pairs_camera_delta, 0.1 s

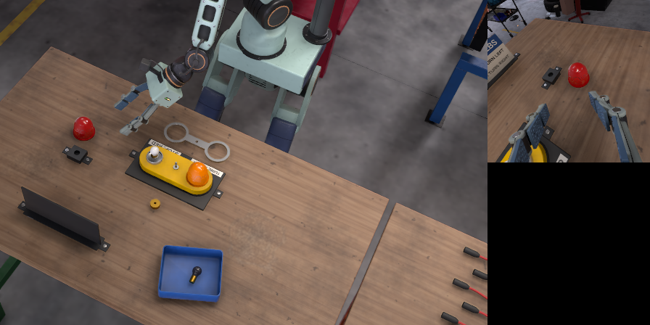R -321 -124 1940, -74 51 43, -26 -81 52, 75. Camera 1646, 10 -56 -82

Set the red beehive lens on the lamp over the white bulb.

position x=-10 y=-1 z=+0 rotation rx=-0.1 ry=+0.4 rz=+0.6
